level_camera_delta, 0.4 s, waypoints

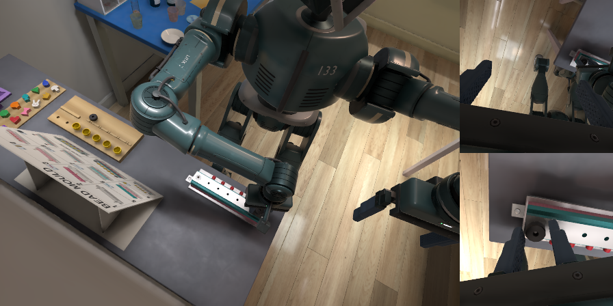R 175 703 221, 0 100 0, -100 0 9, 32. L 337 414 109, 1 100 0, -94 1 35, 110. Base. Camera 773, 11 86 49, 99 -13 0

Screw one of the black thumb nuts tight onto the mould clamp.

R500500500500402500500 L500500500 B500500500
